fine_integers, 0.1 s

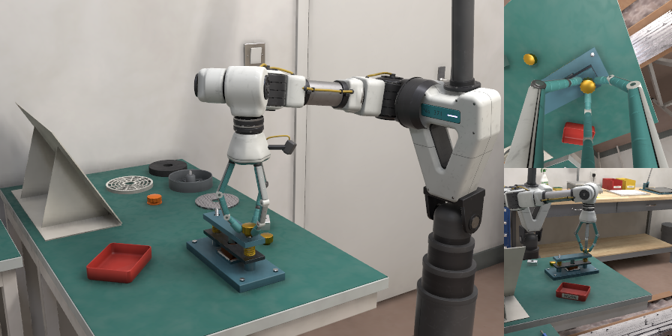R 672 -5 112, 0 0 -100, 90 43 0, 27, tips 0 -20 199, 17 10 199, -17 9 199. Camera 1344 970 607, -55 -78 -30, -82 57 -1
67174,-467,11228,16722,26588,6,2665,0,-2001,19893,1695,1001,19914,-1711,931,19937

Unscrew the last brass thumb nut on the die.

67137,-463,11299,16286,26869,4,1204,0,-901,19591,480,-64,19418,-205,131,19431
